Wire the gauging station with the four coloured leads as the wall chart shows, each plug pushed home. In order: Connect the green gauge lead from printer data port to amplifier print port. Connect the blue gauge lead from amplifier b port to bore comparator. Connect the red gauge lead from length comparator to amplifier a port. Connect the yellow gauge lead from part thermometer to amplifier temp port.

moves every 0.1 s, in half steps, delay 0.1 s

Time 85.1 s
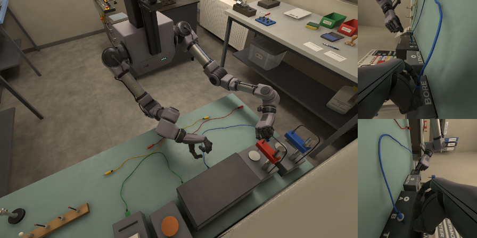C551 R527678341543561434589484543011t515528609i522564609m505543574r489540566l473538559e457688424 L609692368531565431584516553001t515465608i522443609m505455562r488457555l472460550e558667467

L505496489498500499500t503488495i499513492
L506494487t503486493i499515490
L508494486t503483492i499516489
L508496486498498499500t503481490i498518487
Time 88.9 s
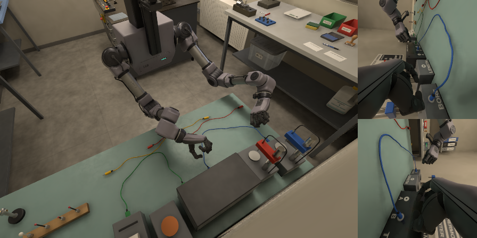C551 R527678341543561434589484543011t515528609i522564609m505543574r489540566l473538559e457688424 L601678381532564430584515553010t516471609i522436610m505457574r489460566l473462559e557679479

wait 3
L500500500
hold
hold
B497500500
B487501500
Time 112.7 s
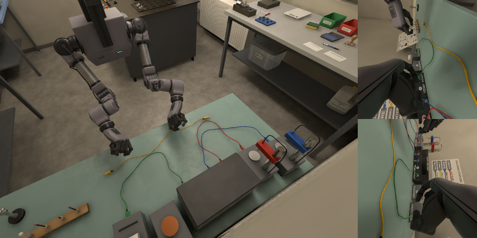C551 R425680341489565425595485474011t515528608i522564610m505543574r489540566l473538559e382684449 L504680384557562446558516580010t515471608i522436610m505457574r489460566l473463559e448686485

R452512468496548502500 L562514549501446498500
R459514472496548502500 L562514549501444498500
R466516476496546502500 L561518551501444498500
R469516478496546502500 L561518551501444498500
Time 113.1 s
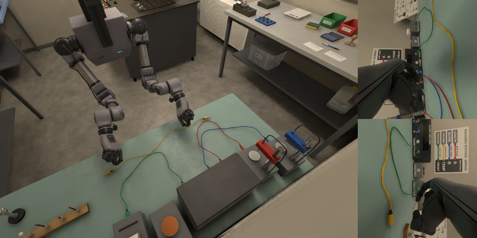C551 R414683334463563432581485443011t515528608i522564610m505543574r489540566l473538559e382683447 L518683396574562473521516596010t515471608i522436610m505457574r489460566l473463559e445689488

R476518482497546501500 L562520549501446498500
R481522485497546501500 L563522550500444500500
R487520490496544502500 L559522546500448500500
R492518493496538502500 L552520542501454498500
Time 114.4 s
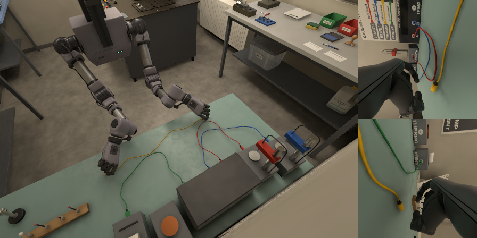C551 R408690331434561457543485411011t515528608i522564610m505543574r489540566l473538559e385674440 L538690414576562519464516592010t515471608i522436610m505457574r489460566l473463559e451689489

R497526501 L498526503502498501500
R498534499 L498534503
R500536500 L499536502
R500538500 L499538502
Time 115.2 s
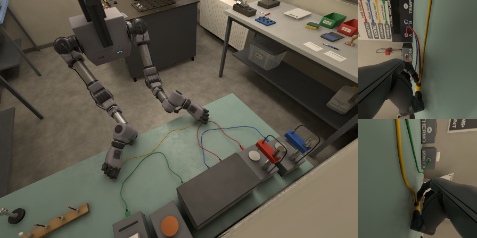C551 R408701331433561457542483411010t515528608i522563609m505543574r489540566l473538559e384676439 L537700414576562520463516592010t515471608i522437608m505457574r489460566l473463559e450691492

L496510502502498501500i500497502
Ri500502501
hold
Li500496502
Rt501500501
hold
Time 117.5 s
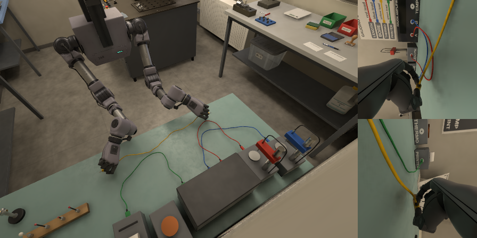C551 R407687333434561457543484411000t514536608i522557610m505544566r489540558l473539553e386675441 L537687414576562521462515591000t514464608i522443610m505456567r489460559l473462554e451688488

R486422524m500500497r500501498l500501498 L499420502m500500497l500499498
R486434524t503510495i499488492m500501498r500501499l500501498 L500432500t503490495i499510494r500499498
R489450519t504513494i499486491r500502499 L500450500m500499498r500499499l500499499
R493466512t503512494i499487492m500501499l500501499 L500468500
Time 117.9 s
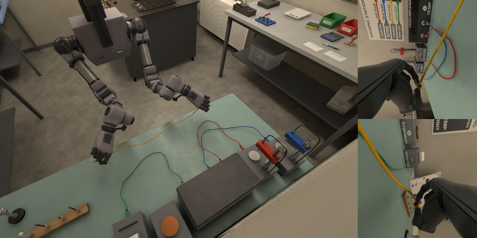C551 R404672338434561457543484411000t514535608i522557610m505544563r488542556l472540551e388675443 L537672414575562521462515591000t514464608i522443610m505456564r488459557l473461552e452683483

R495482509t503510495i499489493 L500482500
Lr500499499l500499499
hold
hold
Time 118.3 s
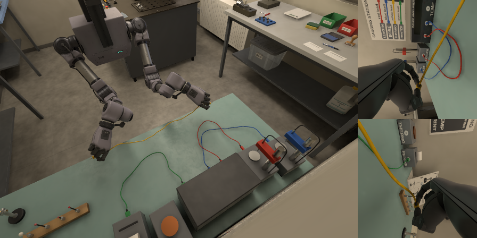C551 R404670339433561457543484411001t515535608i522557610m505545562r488543556l472540551e388675444 L537670414575562521462515591000t514464608i522443610m505455563r488458556l472460551e453682482

hold
hold
hold
R501500498
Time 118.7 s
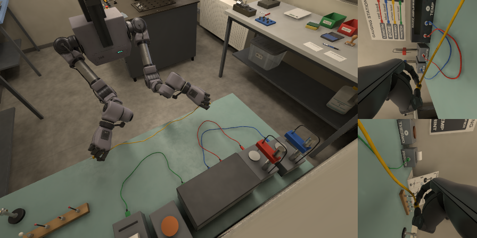C551 R404670339433561457543484411001t515535608i522557610m505545562r488543556l472540551e388675443 L537670414575562521462515591000t514464608i522443610m505455563r488457555l472460551e453682482

hold
hold
hold
B504500500
B514499500
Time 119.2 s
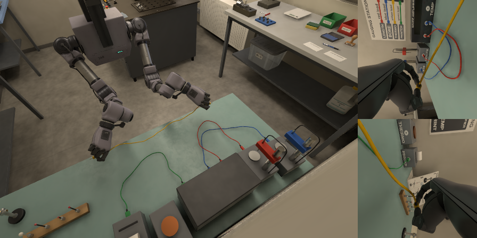C551 R404670339433561457543484411001t515535608i522557610m505545562r488543556l472540551e389675443 L537670414575562521462515591000t514464608i522443610m505455563r488457555l472460551e453682481

B528498500
B541498499
B551497499
B557497499
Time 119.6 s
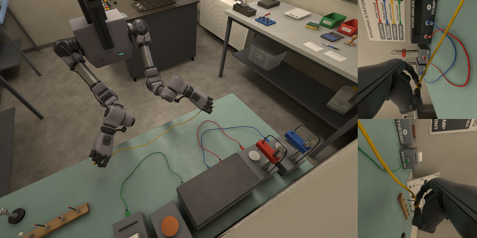C551 R409670326433561457543484411001t515535608i522557610m505545562r488543556l472540551e395675428 L543670402576562521462515591000t514464608i522443610m505455563r488457555l472460551e460682467

R501500498 B559496500
B558496500
B553497500
L500500500 B542498499
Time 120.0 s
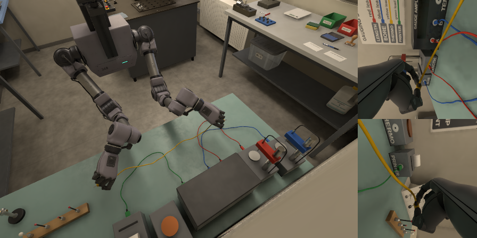C551 R420670303433561457542484411001t515535608i522557610m505545562r488543556l472540551e406675405 L554670378576562521462515591000t514464608i522443610m505455563r488457555l472460551e470682444

B530498499
B516499500
hold
hold
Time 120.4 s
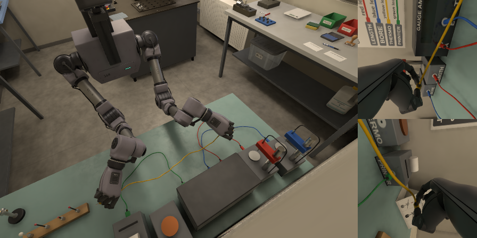C551 R425670292433561457542484411001t515535608i522557610m505545562r488543556l472540551e410675397 L558670367575562521462515591000t514464608i522443610m505455563r488457555l472460551e474682436

hold
hold
hold
hold
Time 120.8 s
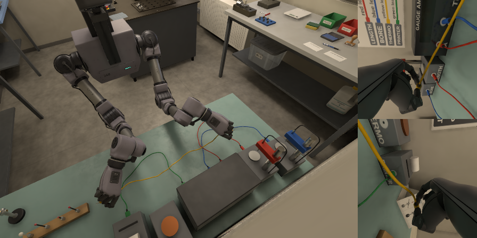C551 R425670293433561457542484411001t515535608i522557610m505545562r488543556l472540551e409675398 L558670368575562521462515591000t514464608i522443610m505455563r488457555l472460551e474682436

Rt503509496
Lt501490495i499509495
hold
hold
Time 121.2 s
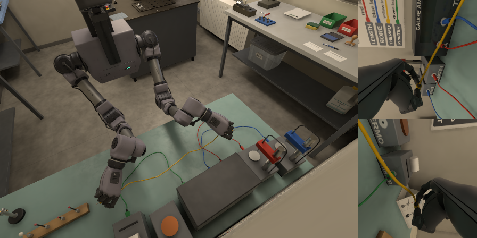C551 R425670293433561457542484411001t515535608i522557610m505545562r488543556l472540551e410675398 L558670368575562521462515591000t514464608i522443610m505455563r488457555l472460551e474682436

hold
hold
R501500498500492500500 L492500493500508500500
R505502496500482500500 L481500485500516500500
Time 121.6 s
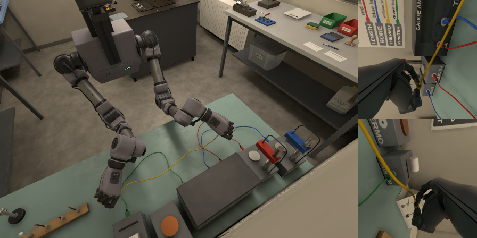C551 R425670293434561457543484411001t515535608i522557610m505545562r488543556l472540551e409675398 L558670368576562520463515592000t513464608i522443610m505455563r488457555l472460551e474683436

R507504495500468500500 L468504475500528500500
R511504493500456500500 L457506466500538500500
R519508495500450500500t503511495i499488492 L449508459500544500500t503489494i499511494
R527508497500446500500t503513494i499486491 L447510456499548502500t504487493i499513493
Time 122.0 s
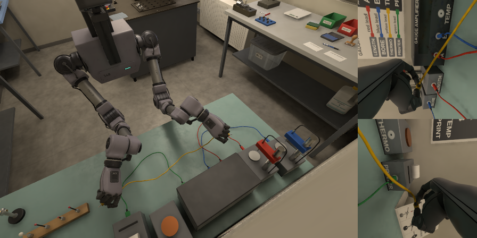C551 R428671291450561439569484429001t515535608i522557610m505545562r488543556l472540551e406680401 L549671360578562499490515598000t513464608i522443610m505455563r488457555l472460551e469685437

R535510499500444500500t504516492i499484489 L448510454499550502500t504484491i499515490
R540514502501442498500t504518491i499482488 L446512453499550502500t505482490i499516489
R547516506501442498500t504520489i499481486 L445514455499550502500t505480488i499518487
R554516510500442500500t504522487i498479484 L445516455499552502500t505478486i498520485
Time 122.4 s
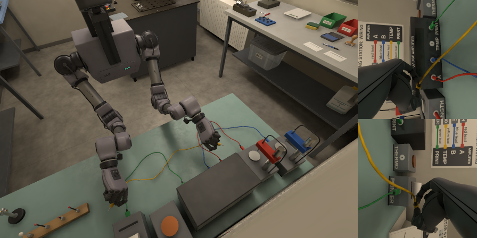C551 R437674291476561424590484459001t516535609i522557610m505545562r488543556l472540550e402684401 L538674350574562474521515597000t513464608i522443610m505455563r488457555l472460551e467686438

R559518513501444498500 L449518457500550500500
R567522515501442498500 L448520454500550500500
R571524520503444499500 L448522454499550502500
R577524523503444499500 L448524454499550502500
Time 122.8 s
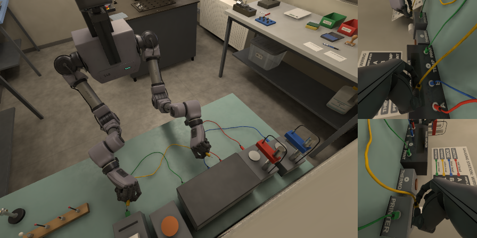C551 R452678294509560421599485500001t515535608i522557610m505545562r488543556l472540550e399683397 L526678339559562449555515582000t512464608i522443610m505455563r488457555l472460551e470685438

R578524524503446499500 L452524459499546502500
R575524522503452499500 L459524463499542502500
R559518518501464498500 L468520472501532503500
R539514513500476500500 L480512482501522503500
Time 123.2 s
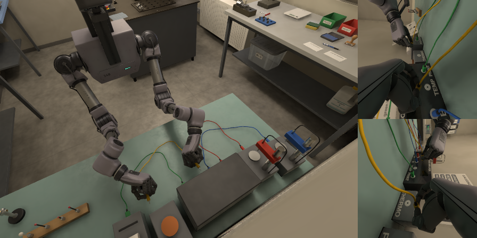C551 R469683299537561430592484535001t515535608i522557610m505545562r488543556l472540550e399678392 L515683330540562432578515560000t512464608i522443610m505455563r488457555l472460551e474682436

R520508509502486501500 L491508492t506480488i499519486
R505502503t505520488i499481485 L498502499500504500500t505485491i499515490m500499499r500499499
Rt504515492i499484489r500501499 Lt504489494i499510493m500499498l500499499
Rt504510495i499489493m500501499l500500499 Lt504490495i499510494m500499499
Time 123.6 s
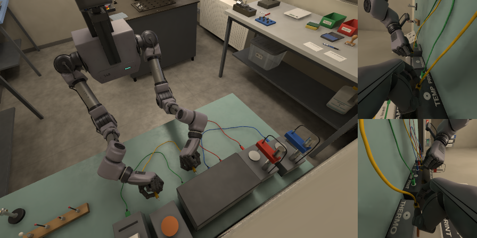C551 R473684301543561433589484543001t515535608i522557610m505545562r488543556l472540550e400677390 L513684328534562429583515554000t513464608i522443610m505455562r488457555l472460550e476681436

Lr500500501
Lm500500501l500500501
Rt502510495m500499501l500500501
hold
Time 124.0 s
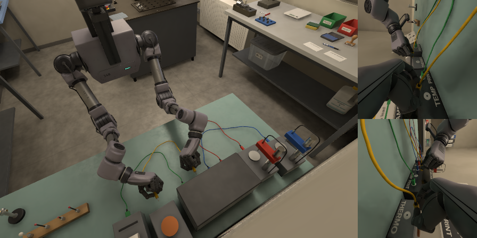C551 R473684301543561433589484543002t516535608i522556610m505546561r488544555l472540550e400677390 L513684328534562429583516554001t514464608i522443610m505454562r488457556l472459550e476681436

R500502500 L498502499
R501508498 L499506497502498501500
R502516497502502501500 L502514497502496501500
R503524495503506502500 L503522495502492501500
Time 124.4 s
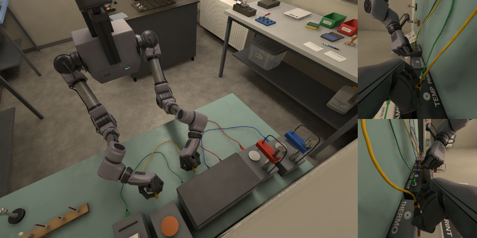C551 R473685300542561433589484543001t516535608i522556610m505545562r488544555l472540551e400677390 L513685328535563430582516555001t514464608i522443610m505454562r488457556l472459551e475681436

R504528493503506502500 L504530493503490502500
R505528491503504502500 L505526491502492501500
R507522488502504501500 L505522491502494501500
R507512488 L505512491502496501500
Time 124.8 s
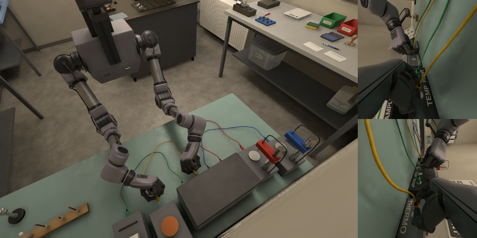C551 R474691298539564434591485539001t516535608i522556610m505545562r488544555l472540551e400676390 L514691326538564433579516560001t514464608i522443610m505454562r488457556l472459551e474682435

R506504490502502501500 L506506490
R505500491 L504500489
R507500492500500500500 L502500492
R506500494 L501500494
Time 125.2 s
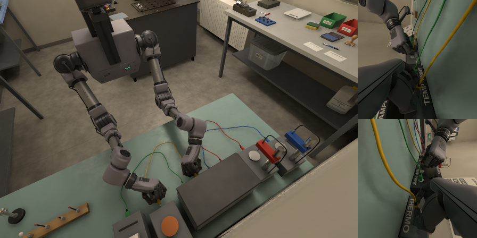C551 R476692296538564434591485537001t516535608i522556610m505545562r488544555l472540551e401674388 L515692324539565434578515561001t514464608i522443610m505454562r488457556l472459551e475680434

R505498496 L503500495
R501498494 L506498497
R497500494 L508498498
R500500493 L505498496
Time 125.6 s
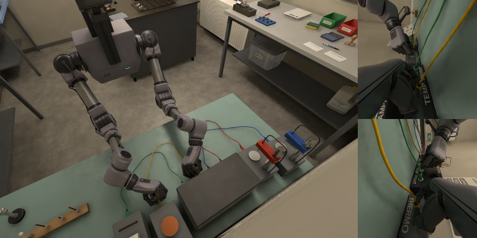C551 R476692295538564434591485538001t516535608i522556610m505545562r488544555l472540551e401672387 L516692323539565434578515561001t514464608i522443610m505454562r488457556l472459551e476679433

R504498493t502511495r500499501 L502498492498498499500
Rt503514493i499487491 Lt503487493i499511493l500501500
R503498495498500499500t503516492i499485490 Lt503485492i499513492
Rt503518490i498483488 Lt503483490i499515490
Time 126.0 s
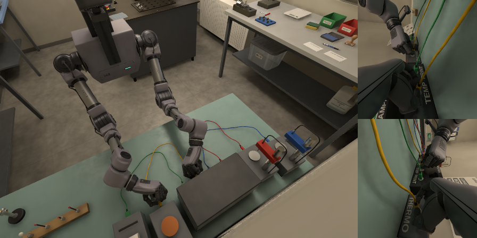C551 R476692295538564434591485538001t515535608i522556610m505545562r488543556l472540551e402672387 L516692323539564434577516562001t514464608i522443610m505454562r488457556l472460551e475679433

Rt504520489i499481487 Lt504481488i499517488
Rt504522487i498479484 Lt504479487i498519487
Lt504478486i498520486
hold
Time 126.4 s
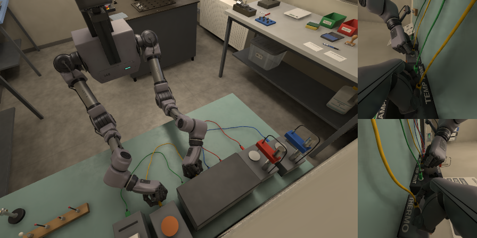C551 R476692295538564433591485538001t515535608i522556610m505545562r488543556l472540551e401672387 L516692323539564434577516562001t514464608i522443610m505454562r488457556l472460551e475679433

hold
R507496488 L507498488
R511494481498500499500 L511496481498500499500
R513492473 L514494476
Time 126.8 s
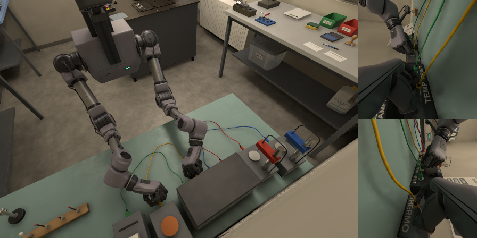C551 R477692294538564433591485538001t515535608i522556610m505545562r488543556l472540551e402670385 L517692322539564434577516562000t513464608i522443610m505454562r488457556l472460551e476677432

R513492473 L515492474497500498500
R512490475 L515492474
R511490476
Ri499480486
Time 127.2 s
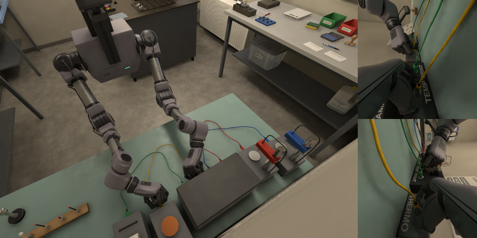C551 R478692292539564433591484538001t515534608i522556609m505545562r488543556l472540551e402667383 L518692320540564434577516561001t513464608i522443610m505454562r488457556l472460551e477675431

hold
L509492484
hold
hold
R505496491t502512495i499489494 L505496491500500500500t503488495i499511494
